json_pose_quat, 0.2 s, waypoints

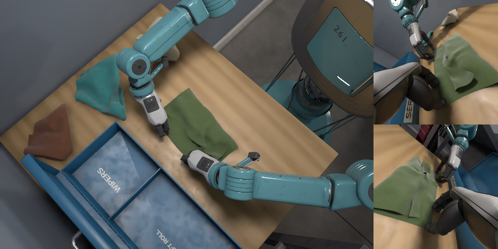R 613 -178 867, 0 -2 -100, 20 98 -2, 40, tips 15 20 125, 21 74 125, 4 74 125. L 589 9 867, -1 1 -100, -38 92 1, 39, tips 15 -20 124, 21 -74 125, 4 -74 125. Base. Camera 713 105 1773, -17 -24 -96, -82 57 1
{"right": {"position": [0.613, -0.178, 0.867], "rotation": [0.002, 0.100, 0.995, -0.008], "gripper": 0.040, "thumb": [0.015, 0.020, 0.125], "index": [0.021, 0.074, 0.125], "middle": [0.004, 0.074, 0.125]}, "left": {"position": [0.589, 0.009, 0.867], "rotation": [0.002, 0.196, -0.981, -0.007], "gripper": 0.039, "thumb": [0.015, -0.020, 0.124], "index": [0.021, -0.074, 0.125], "middle": [0.004, -0.074, 0.125]}, "base": [0.000, 0.000, 0.000]}

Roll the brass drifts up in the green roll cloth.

{"right": {"position": [0.612, -0.179, 0.863], "thumb": [0.016, 0.020, 0.125]}, "left": {"position": [0.589, 0.009, 0.862], "middle": [0.004, -0.073, 0.125]}}
